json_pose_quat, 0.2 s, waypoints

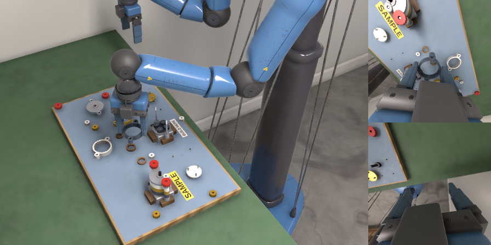R 288 -408 150, 0 0 -100, 0 -100 0, 94. L 485 39 144, 0 0 -100, 80 -61 0, 58. Base. Camera 779 864 1004, -35 -63 -70, -87 49 0
{"right": {"position": [0.288, -0.408, 0.150], "rotation": [0.000, 1.000, 0.000, 0.000], "gripper": 0.094}, "left": {"position": [0.485, 0.039, 0.144], "rotation": [0.001, 0.896, 0.444, 0.002], "gripper": 0.058}, "base": [0.000, 0.000, 0.000]}

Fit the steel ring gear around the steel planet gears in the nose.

{"left": {"position": [0.459, 0.028, 0.144], "rotation": [-0.001, 0.859, 0.513, 0.001], "gripper": 0.048}, "base": [0.000, 0.000, -0.001]}
